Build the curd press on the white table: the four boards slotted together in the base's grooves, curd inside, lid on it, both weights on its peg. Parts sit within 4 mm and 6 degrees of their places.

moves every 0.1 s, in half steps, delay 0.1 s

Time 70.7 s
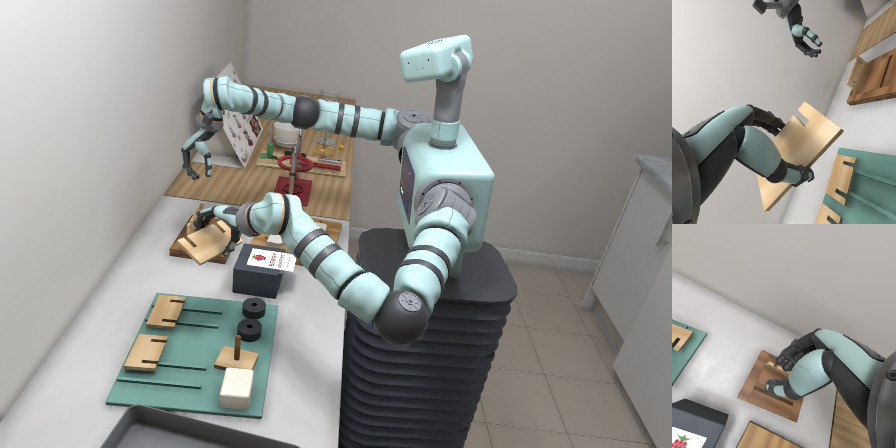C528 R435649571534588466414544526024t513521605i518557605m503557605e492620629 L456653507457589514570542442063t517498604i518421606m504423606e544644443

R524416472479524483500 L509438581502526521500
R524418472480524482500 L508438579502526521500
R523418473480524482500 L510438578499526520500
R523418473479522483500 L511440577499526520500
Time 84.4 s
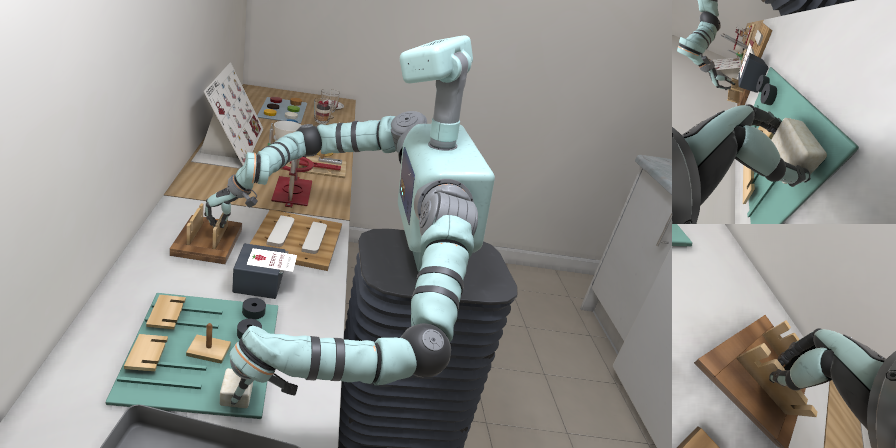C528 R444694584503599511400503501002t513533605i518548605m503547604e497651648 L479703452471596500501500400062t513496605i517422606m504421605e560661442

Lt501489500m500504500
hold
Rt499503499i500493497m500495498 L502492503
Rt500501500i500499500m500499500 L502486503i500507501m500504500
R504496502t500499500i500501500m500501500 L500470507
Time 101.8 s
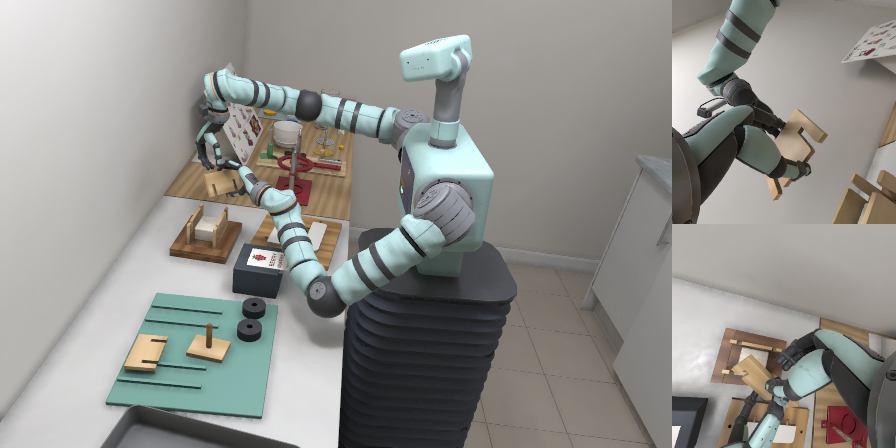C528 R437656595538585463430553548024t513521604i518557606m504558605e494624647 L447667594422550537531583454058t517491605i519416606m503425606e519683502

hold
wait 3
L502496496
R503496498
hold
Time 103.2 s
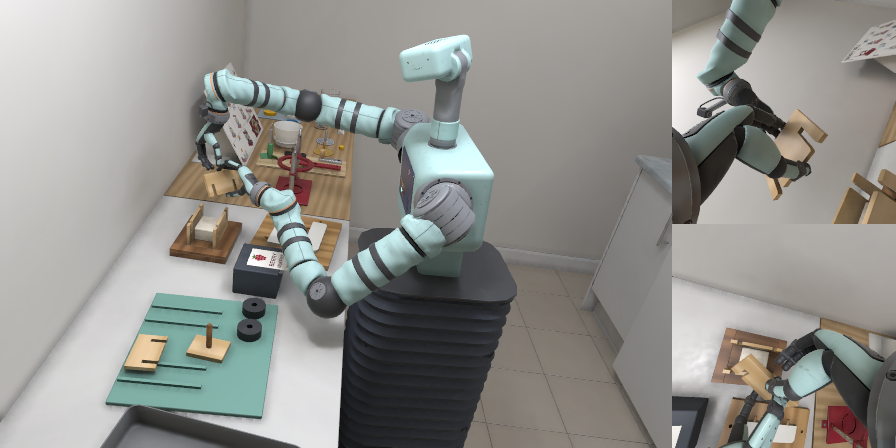C528 R437656595540584464430553548024t513521604i518557606m504558605e494624645 L447667594422550537532583454058t517491605i519416606m503425606e519683502

R505514487508496494500
R511518488508498497500
R512516489
R510512493502500499500
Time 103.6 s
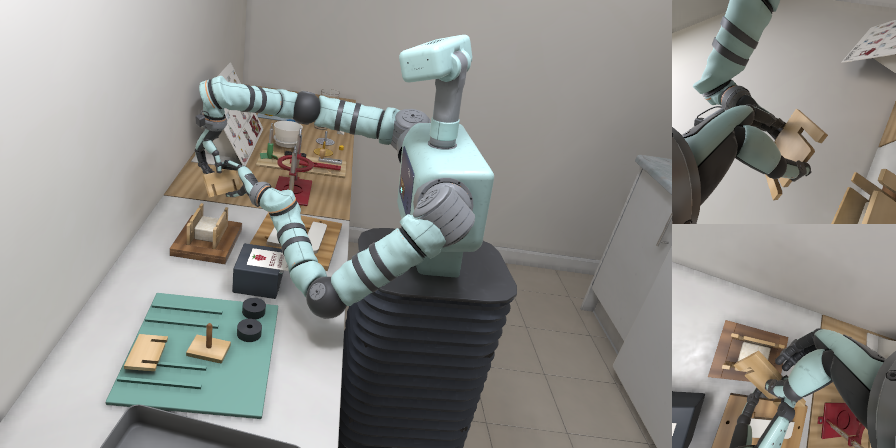C528 R439661593543585469431553550024t513521604i518557606m504558605e493625642 L447667594422550537532583454058t517491605i519416606m503425606e519683502

R508506497
hold
hold
Rt500506501i500494500m500494500
Rt500512500i500491499m500490498
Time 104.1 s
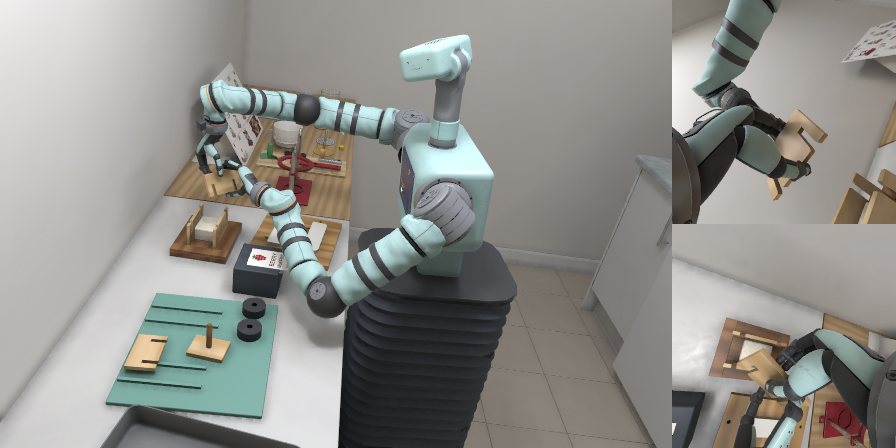C528 R439662592544585469432553550023t513521604i518557606m504557605e493626642 L447667594422550537532583454058t517491605i519416606m503425606e519683502

Rt501513499i500490498m500490497
Rt501513498i500489497m500489496
Ri499490497m500491497
Rt502514497i499490497m500491497
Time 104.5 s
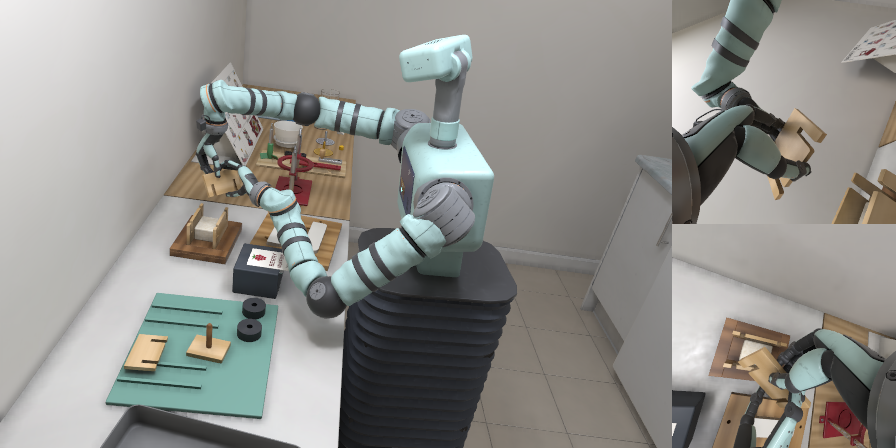C528 R439662592544585469432553550004t513530605i518547604m503547603e493626642 L447667594422550537532583454058t517491605i519416606m503425606e519683502

Rt502518494i499489496m501490496
R504496499t502521493i499488495m501489495
Rt501523491i499487494m501488493
Rt501524490
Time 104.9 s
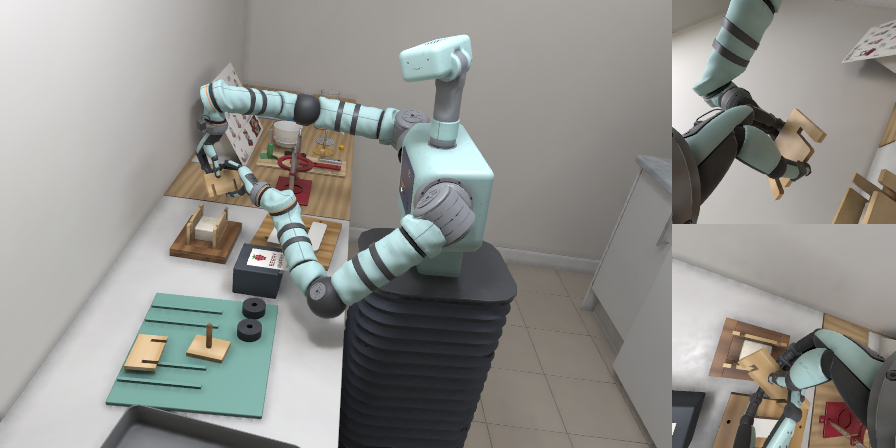C528 R439662593544585469432553550002t514531605i518546605m504545604e493626642 L447667594422550537531583454058t517491605i519416606m503425606e519683502

Rt501525489
hold
Lt498489500m501510499
Lt499496500i500499500m500503500
L504496499t500501500m500499500
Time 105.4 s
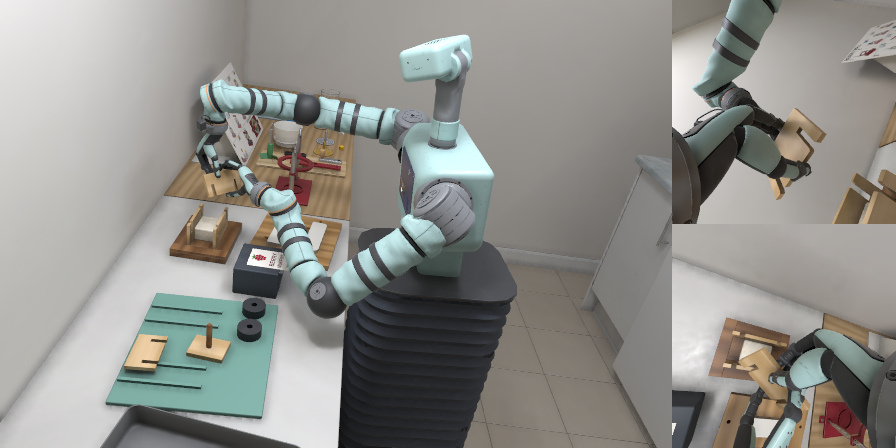C528 R439662592544584469432553550002t513531605i518546605m503545604e493626642 L447667594422550537531583454059t517492605i519416606m503425606e519683502

Lt500501500i500498500
L505496497t500502500m500498500
L509492496m500498500
L516488492i500499500
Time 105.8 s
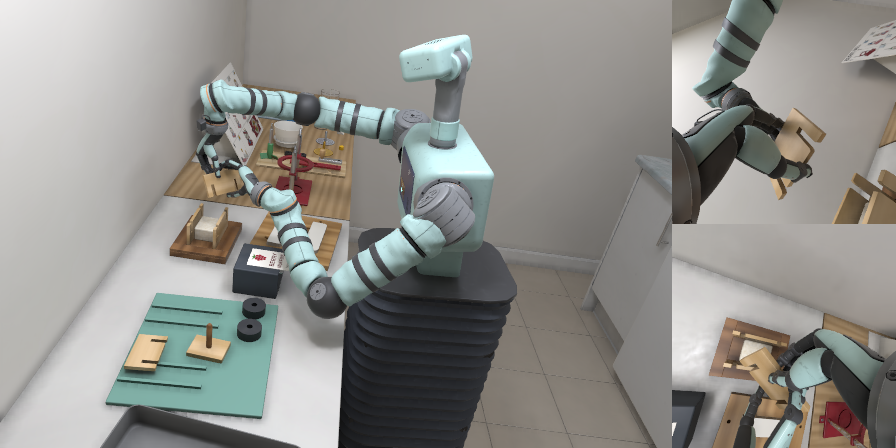C528 R439662592544584469432553550002t514531605i518546605m503545603e493626642 L447667593422550537531583454062t517494605i519416606m503423606e520683501

R502496499500498500500 L528480484499498498500t499503500i500499500m500497500
R503496498499496503500 L538474474t498506500i499499500
R505498497499490503500 L536478456498496494500t497507499i499500500m501498499e506494459
R504500495498482504500 L527484440498492489500t497505499i499502500e506490452
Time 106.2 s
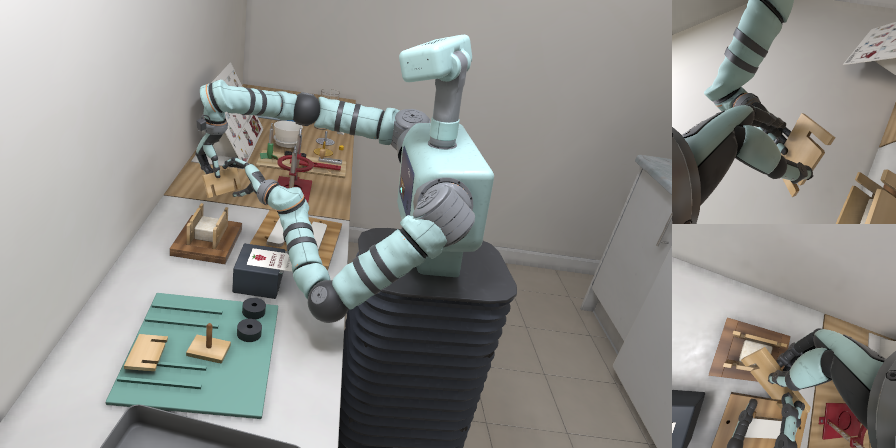C528 R439662592544585470430553548002t514531605i518546605m503545603e493626642 L453663589422552536533582454067t516498605i518416606m503420606e521683495

R502500492497474507500 L510496426497486485500e508490448
R502502492498470508500 L492508414494484480500i500503500e512488446
R502502492497468509500 L482516406494482477500t499501500i500502499e513484445
R502502492496466508500 L479520405494480477500e512480446
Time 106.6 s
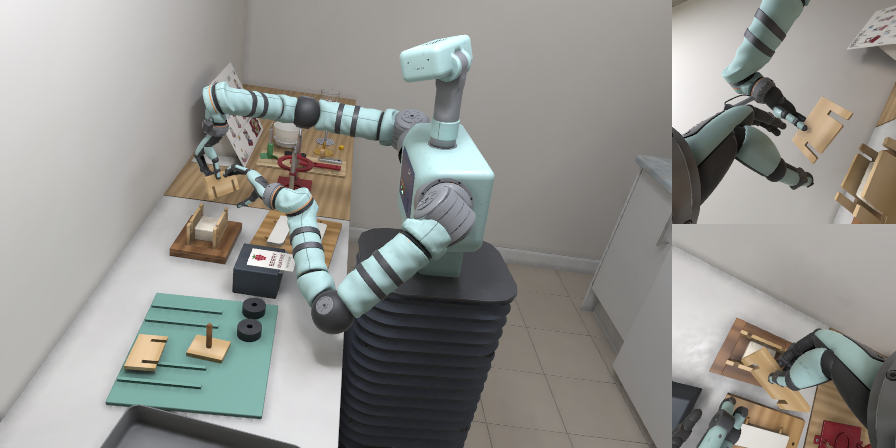C528 R439663591545587478419550532002t514531605i518546605m503545603e493630643 L454664571426562526548575455070t513501605i518418606m504420605e524680483

R503502491496464508500 L476520405493480476500
R504502492497464509500 L475520403493480476500
R503502491497466509500e502526496 L475520403493480476500
R503502491497466509500 L476520405491480477500
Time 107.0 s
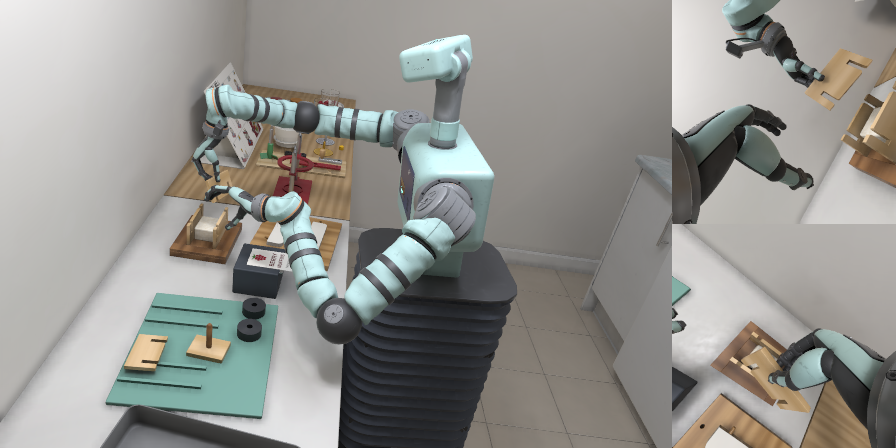C528 R439664589543589488411544507002t514531605i518546605m503545603e494634643 L448670549436576513567563461070t513502605i518420605m504420605e526675472

R504502492497464509500 L476520405493480478500
R503502493496464508500 L476520405494480477500
R503502493496466508500 L474520404493480476500e502462464
R504502492497466509500 L474520404493480476500
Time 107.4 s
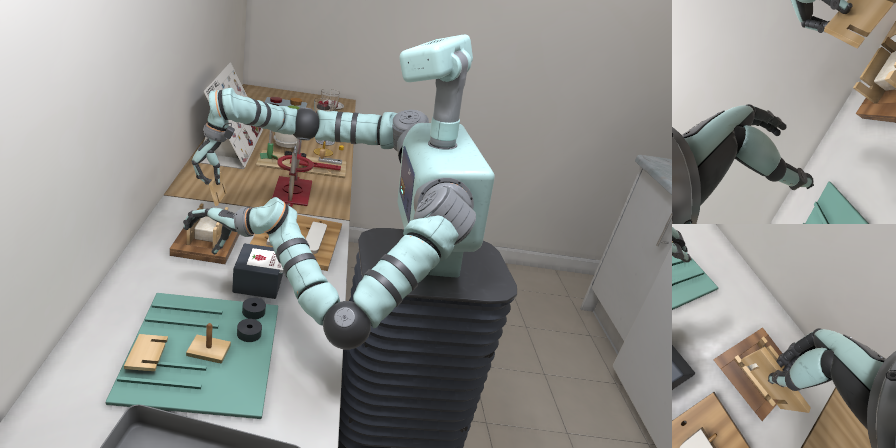C528 R439665588540592497410538481002t514531605i518546605m503545603e494639643 L443676527450587500582548469070t513502605i518420605m504420605e528668463

R503502491497466509500 L474518404493480476500
R504502492496466508500 L476520405491480477500
R503502493496464508500 L476520405493480478500
R504502495497464509500 L475520406494480477500
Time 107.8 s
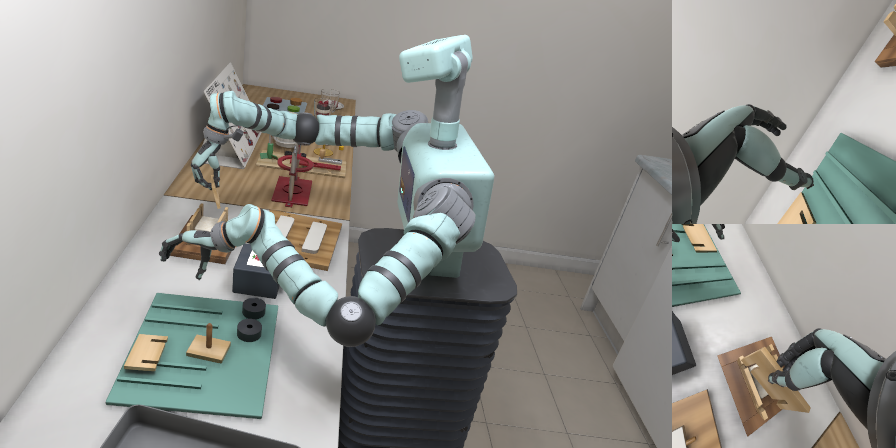C528 R439666586533594504416532457002t514531605i518546605m503545603e494642643 L437681505467594489593530480070t513502605i518420605m504420605e529661458

R504502495497466509500 L476524408493480476500
R504502492497466509500 L476528412491482477500
R504502492496466508500 L479536423493482478500
R504504495496466508500 L483544439494482480500
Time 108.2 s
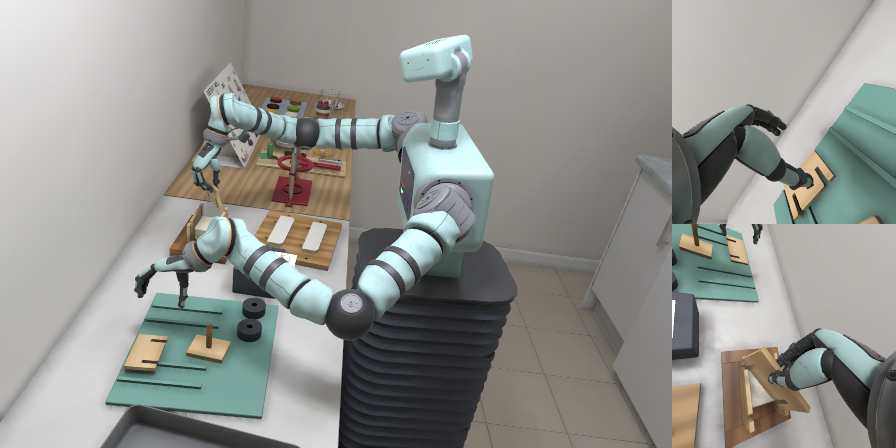C528 R439668584525596510428525435002t514531605i518546605m503545603e495645642 L432688485487597481599512493070t513502605i518420605m504420605e526657458

R504504495497464509500 L489546459494486485500
R504502495497464509500 L494542477496492491500
R505502494497466509500 L499530491497496495500
R505502494496466508500 L502516499
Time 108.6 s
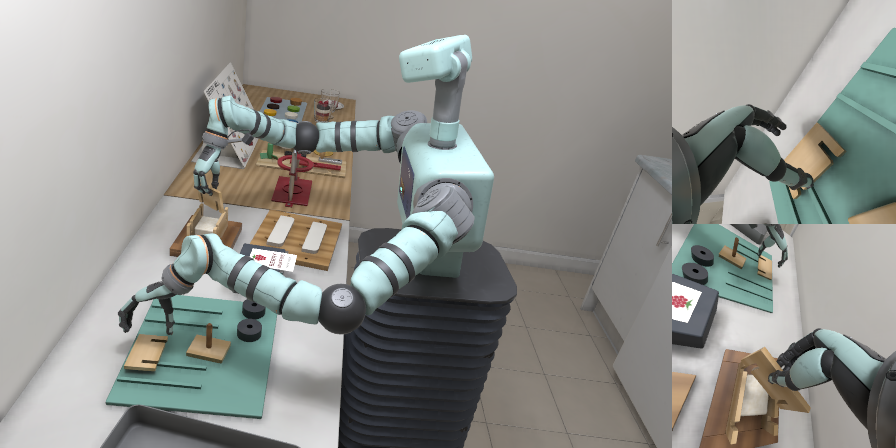C528 R439669582515598513447519417002t514531605i518546605m503544603e495648641 L429698476499597477600501502070t513502605i518420605m504420605e523659462

R504502495496464508500
R504502495497466509500
R504502495497466509500
R504502495497464509500
